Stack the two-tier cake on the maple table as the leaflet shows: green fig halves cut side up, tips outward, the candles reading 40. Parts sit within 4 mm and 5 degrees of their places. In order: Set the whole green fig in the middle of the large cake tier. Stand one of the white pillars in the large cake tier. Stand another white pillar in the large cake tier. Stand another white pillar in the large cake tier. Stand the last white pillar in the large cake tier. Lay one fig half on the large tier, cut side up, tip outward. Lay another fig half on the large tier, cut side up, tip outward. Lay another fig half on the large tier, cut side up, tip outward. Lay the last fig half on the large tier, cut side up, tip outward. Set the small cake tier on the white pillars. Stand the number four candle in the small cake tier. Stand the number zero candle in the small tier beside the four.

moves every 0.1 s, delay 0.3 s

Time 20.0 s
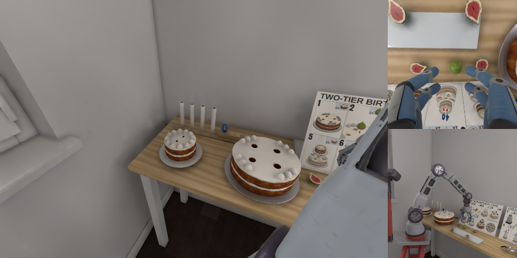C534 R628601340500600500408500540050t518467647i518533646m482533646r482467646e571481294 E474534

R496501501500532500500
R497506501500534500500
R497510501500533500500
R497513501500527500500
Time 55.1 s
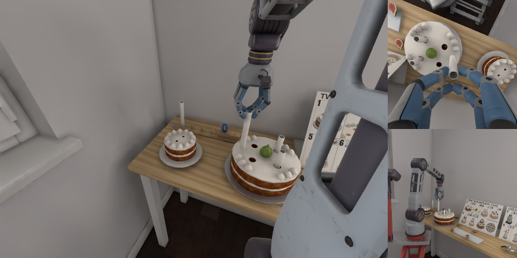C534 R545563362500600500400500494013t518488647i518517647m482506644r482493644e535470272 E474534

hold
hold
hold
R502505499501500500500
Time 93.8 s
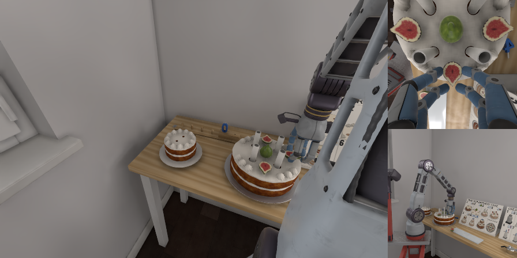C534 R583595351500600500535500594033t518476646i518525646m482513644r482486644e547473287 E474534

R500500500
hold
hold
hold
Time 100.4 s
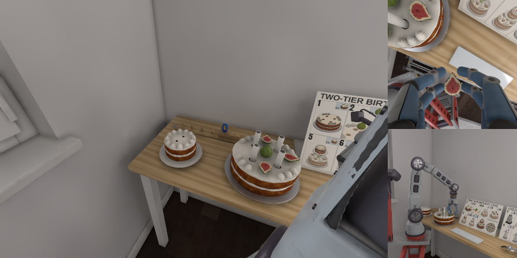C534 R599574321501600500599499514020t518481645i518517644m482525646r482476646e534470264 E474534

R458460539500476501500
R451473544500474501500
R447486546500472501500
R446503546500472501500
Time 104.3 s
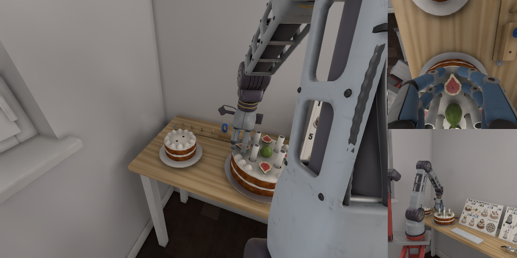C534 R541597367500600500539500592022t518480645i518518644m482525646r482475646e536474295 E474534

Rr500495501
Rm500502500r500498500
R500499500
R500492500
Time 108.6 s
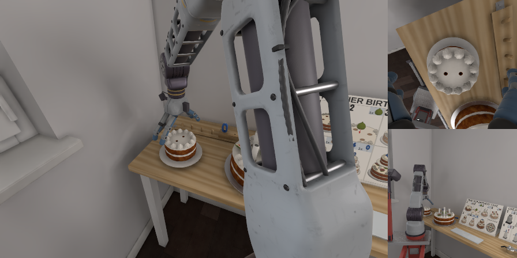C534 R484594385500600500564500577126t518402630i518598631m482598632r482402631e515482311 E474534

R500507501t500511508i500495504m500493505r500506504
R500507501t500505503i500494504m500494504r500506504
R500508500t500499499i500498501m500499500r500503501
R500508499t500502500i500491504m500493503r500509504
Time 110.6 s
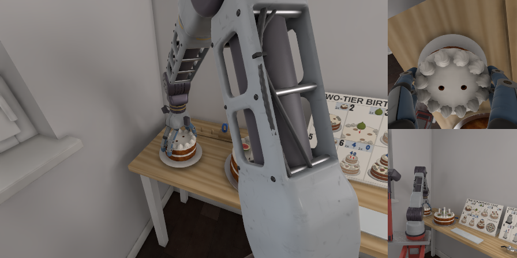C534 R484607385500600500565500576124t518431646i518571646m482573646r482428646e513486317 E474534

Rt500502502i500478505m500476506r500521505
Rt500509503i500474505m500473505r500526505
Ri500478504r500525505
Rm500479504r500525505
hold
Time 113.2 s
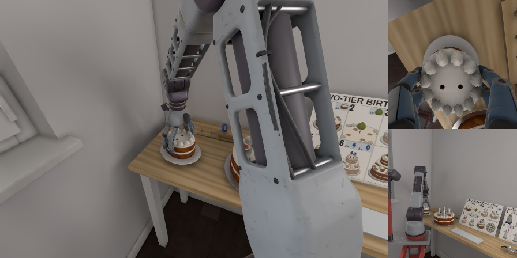C534 R484604385500600500565500576102t518437649i518555650m482557650r482440649e513485315 E474534

R500490500500499500500
R502482500r500515502
R507473498500497500500
R514467495500494500500
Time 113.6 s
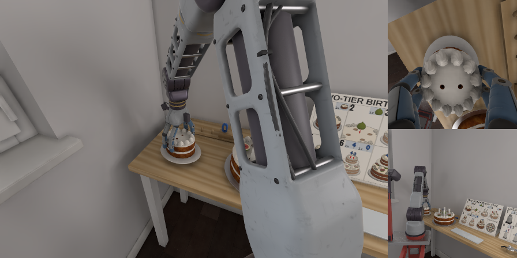C534 R484603385500600500565500576101t518438649i518554650m482557650r482440649e514485315 E474534

R524464491500489500500
R532465489500485500500
R537468488500482499500
R538470487500479499500
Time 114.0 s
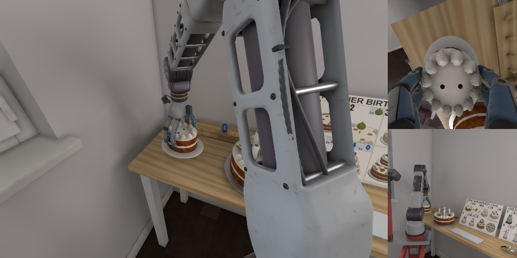C534 R488592383500600500560500580101t518438649i518554650m482557650r482441649e518480307 E474534

R538474487499478499500
R538476487499477500500
R536480488499477500500
R535480488500477499500
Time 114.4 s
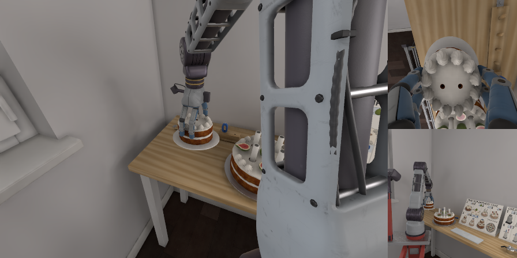C534 R504580378500600501535500593100t518438649i518554650m482557650r482441650e526475296 E474534

R533483489500477499500
R532483489500476499500t500501501
R530485490500476499500
R529486490500477499500
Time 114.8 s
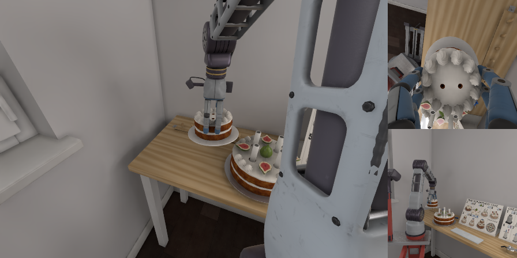C534 R519572373500600500503500600100t518438649i518554650m482556650r482441650e531472286 E474534

R529487490499477500500
R528488490499477500500
R527489491500477499500
R527490491500477499500
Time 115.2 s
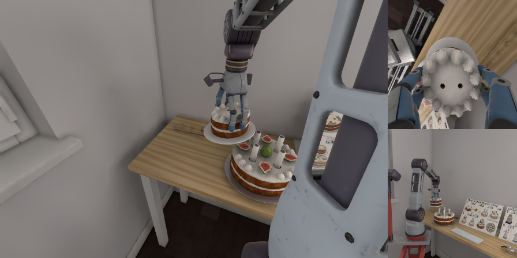C534 R531567369500600500469500595100t519438649i518554650m482556650r482441650e534471280 E474534

R527491490500476499500
R526492490500476500500
R526495491500477499500
R526496491500477499500
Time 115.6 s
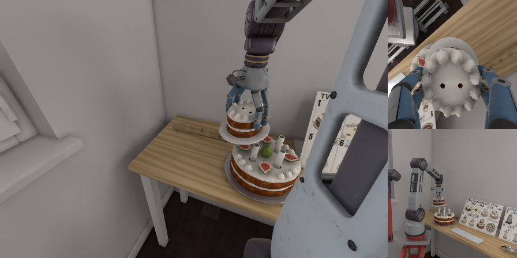C534 R543563365500600500439500579100t519438650i518554650m482556650r482441650e535470275 E474534

R527499491500478499500
R526502491499480500500
R521505493499485500500
R515505495500491499500
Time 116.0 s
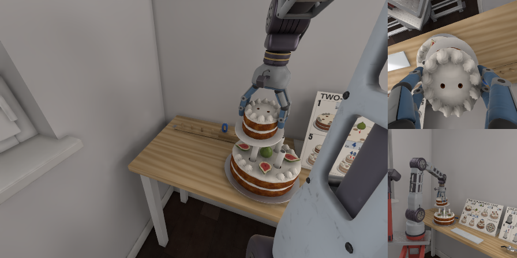C534 R553562361500600500416500554100t519438650i518554650m482556650r482442650e536470273 E474534

R508503497500496499500
hold
hold
hold
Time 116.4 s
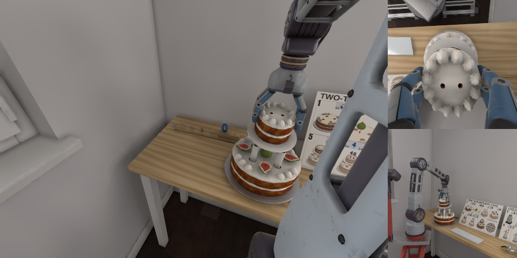C534 R561564358500600500407500538100t519438650i518554650m482556650r482442650e537470273 E474534

hold
R500500501499500501500
R500502501496500501500
R500503501495501502500
R499503501495501502500
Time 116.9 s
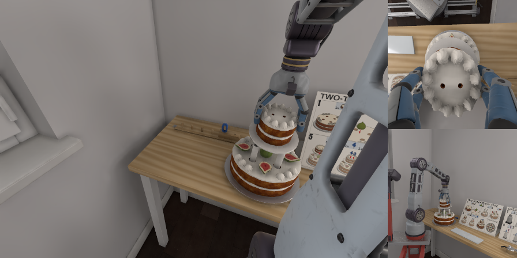C534 R562564358500600499407500537100t519438650i518554650m482556650r482442650e537470274 E474534

hold
hold
hold
hold
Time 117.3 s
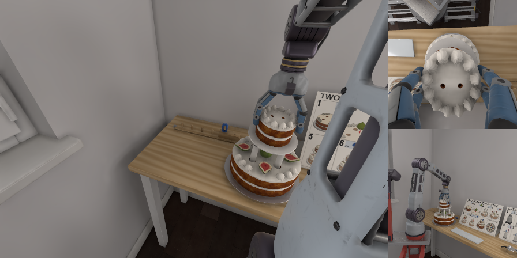C534 R561566358497600493408500538100t519438650i518554650m482556650r482442650e538471279 E474534

R500499500
R500501500499500500500
R500503500
R500503500
R500501499
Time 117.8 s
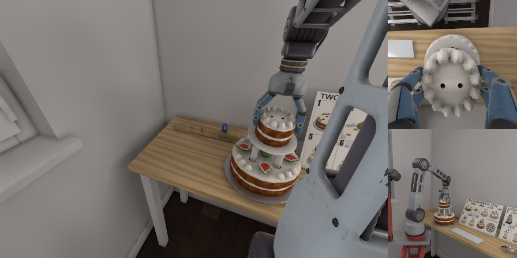C534 R561567358497600492408500538100t519438650i518554650m482556650r482442650e539471279 E474534

hold
hold
R500501500
hold
hold
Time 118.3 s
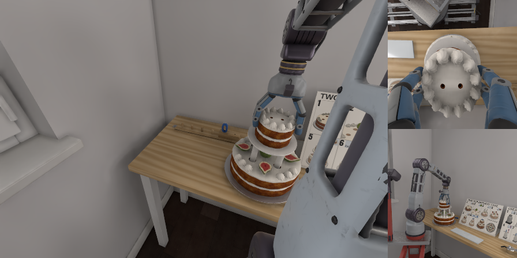C534 R561567358497600492408501538100t519438650i518554650m482556650r482442650e539471279 E474534

R500498500
hold
hold
hold
R500498500
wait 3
R500502500i500495500m500494501r500510501
R500503500t500500501i500499500m500498500r500503500
Rt500499500i500501500m500501500r500499500
hold
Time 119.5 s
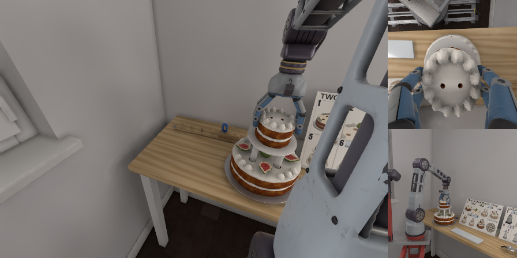C534 R561567358497600492408500538100t519438650i518554650m482556650r482441650e539471280 E474534

Rt500499500i500501501m500501501r500499501
Rt500499500
Rt500496500i500503501m500503501r500498501
Rt500493499i500511499m500509499r500490498
Rt500488496i500519495m500516495r500482494
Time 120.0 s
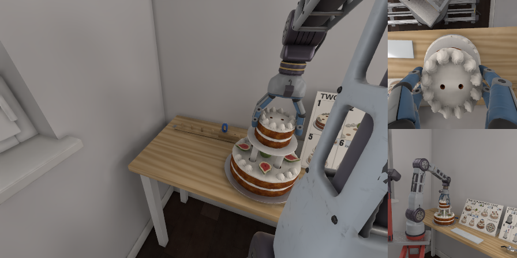C534 R561568358497600492408501538105t519436650i518557651m482559650r482439650e539471280 E474534

Rt500485493i500520492m500519492r500477489
Rt500488493i500517492m500517492r500483491
Ri500510494m500510494r500493495
Rt500497498m500504498r500500499
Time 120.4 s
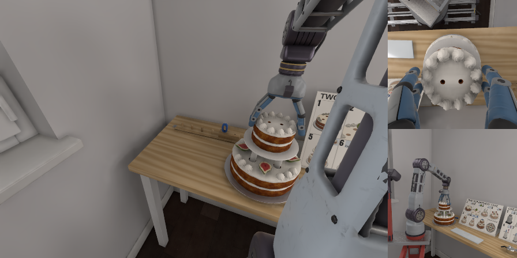C534 R561568358497600492408501538126t519424646i518573647m482573647r482423645e539471280 E474534

R500498500m500501499r500503501
R500490500t500501500
R500480500t500501500r500501501
R500476500
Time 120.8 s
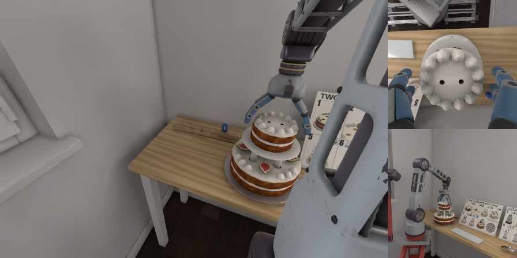C534 R561568358497600492408501538126t519416641i518582642m482583642r482416641e539471280 E474534

R500479500
R500487500
hold
hold
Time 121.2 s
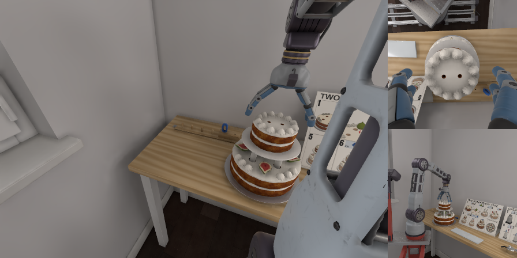C534 R561559358497600492408501538126t519417641i518583641m482583641r482417641e538471277 E474534

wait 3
Rt500502502i500498502m500498502r500502502
Rt500506503i500494503m500494503r500506503
Rt500508505i500492505m500492505r500508505
Rt500507504i500493504m500493504r500507504
Rt500504502
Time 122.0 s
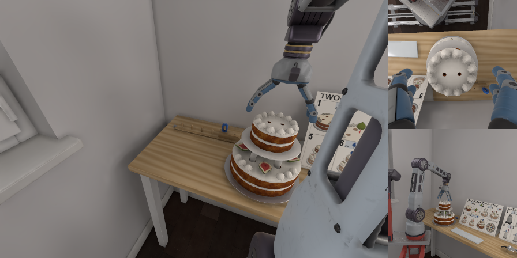C534 R561558358497600492408501538126t519418642i518582642m482582642r482418642e538470277 E474534

hold
hold
hold
R505495510500502500500t500503500i500496500m500496500r500504500
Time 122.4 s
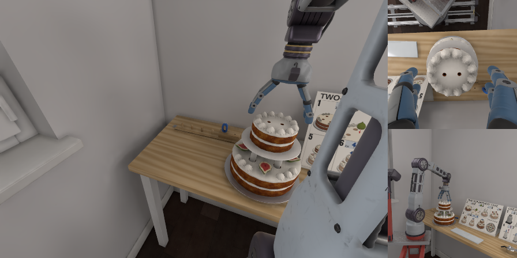C534 R561558358497600492408501538126t519426647i518575646m482575646r482425647e538470277 E474534

R510490522500506500500t500507500i500493500m500493500r500507500
R517490538501512499500t500510500i500490500m500490500r500510500
R522495548501518498500t500511500i500490500m500489500r500511500
R526509553501525498500t500509500i500489500m500489500r500511500
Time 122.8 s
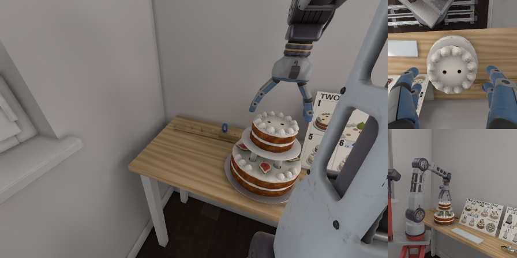C534 R563556362497600492409501542125t519429647i518570647m482571647r482429647e539471280 E474534

R525524551502530497500t500507500i500489500m500489500r500511500
R523539545502532497500t500505500i500489500m500489500r500511500
R520548539502533497500t500505500i500489500m500489500r500511500
R517556531502532498500t500506500i500489500m500489500r500511500
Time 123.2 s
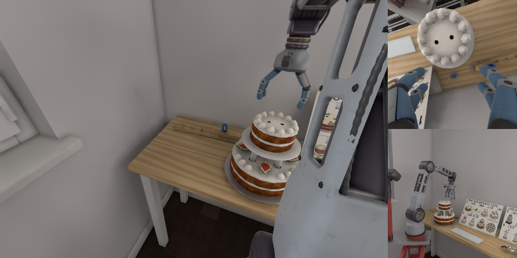C534 R573559383497600494428502569100t519442647i518558647m482557647r482443647e546477300 E474534

R513559525503530498500t500507500i500489500m500489500r500511500
R511563518503528498500t500508500i500489500m500489500r500511500
R509564513502526498500t500509500i500488500m500488500r500511500
R506562507502522499500t500509500i500488500m500488500r500512500
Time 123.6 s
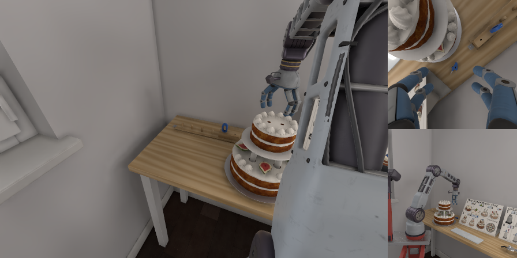C534 R580580397498600497466503594080t518449647i518545647m482545647r482455647e553485316 E474534

R504557503502517499500t500509500i500495500m500495500r500505500
R502544500502512499500t500509500i500495500m500495500r500505500
R501531499501507500500t500509500i500497500m500497500r500503500
R500514498501503500500t500505500
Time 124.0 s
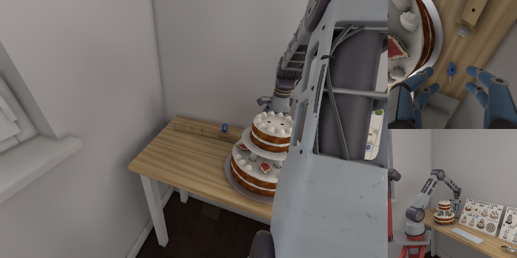C534 R583606401500600499497501600057t518459647i518532647m482532647r482468647e557493327 E474534

R500505499t500505500
Rt500503499i500495499m500495499r500505499
Rt500507499i500490498m500490498r500510498
R500500500t500501500i500499500m500499500r500501500
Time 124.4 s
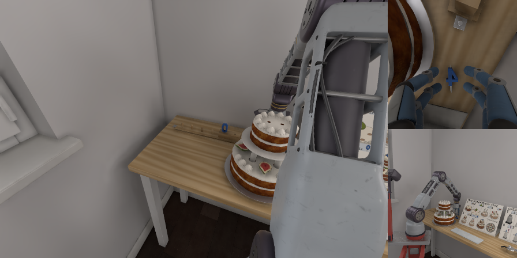C534 R584614401500600500504500600046t518468647i518530647m482530647r482470647e558496330 E474534

Rt500501500i500503500m500503500r500497500
hold
hold
R500508500i500501500r500499500
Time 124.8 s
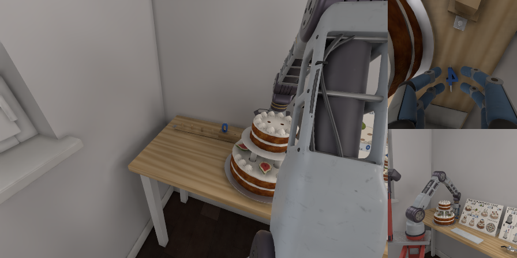C534 R584614401500600500504500600038t518471646i518526646m482526646r482474646e558496330 E474534

R501515499
R501519499
R500516499t500501500i500499500m500499500r500501500
R500511500t500505500i500495500m500495500r500505500
